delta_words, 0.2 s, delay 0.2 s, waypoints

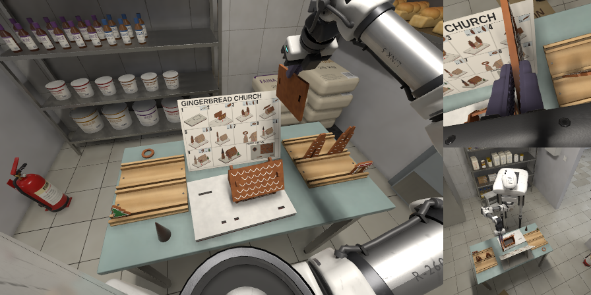R 208 237 522, 0 85 53, 99 -8 14, 8. Base. Head 19 47. Camera 638, 0 73 68, 100 0 0

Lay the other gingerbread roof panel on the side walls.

R left 60 down 10 near 30 tipaway 5 ccw 27 open 1 B500500500
